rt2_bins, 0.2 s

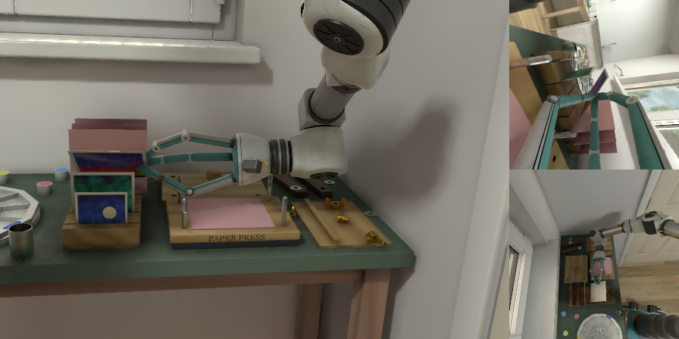R 424 -185 103, -11 99 -8, 61 13 78, 0, tips 0 -6 199, 5 4 199, -5 4 199. Base. Camera -451 -381 380, 95 2 -30, 4 -100 5

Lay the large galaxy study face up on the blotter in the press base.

0 129 126 132 120 122 130 255 128 128 128 128 128 128 128 128 128 128 128 128
